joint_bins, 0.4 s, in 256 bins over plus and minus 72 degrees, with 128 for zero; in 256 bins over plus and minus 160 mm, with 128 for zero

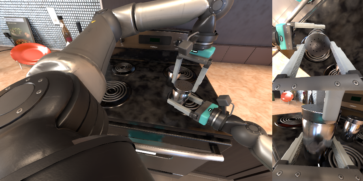R joints 62 18 -85 88 -40 23 -80, 377 224 1001, -4 98 -17, 100 5 1, 64. L joints 103 57 -87 108 101 -100 64, 380 214 1080, 0 -1 -100, -20 98 -1, 67. Torso joints 268. Camera 58 68 1324, 43 60 -67, 82 -58 0

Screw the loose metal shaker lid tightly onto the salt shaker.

128 128 128 128 128 128 128 172 126 128 131 128 127 127 44 172 128
